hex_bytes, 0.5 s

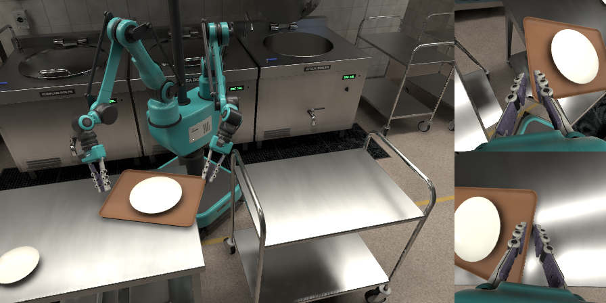R -487 897 943, 26 83 -49, -92 37 13, 17. L -77 887 995, -38 76 -53, -91 -40 8, 17. Camera 1699, 0 61 79, 100 0 0

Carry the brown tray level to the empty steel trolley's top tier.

7FC80F8397BC8167E8DA97E27F089F827808876D9C
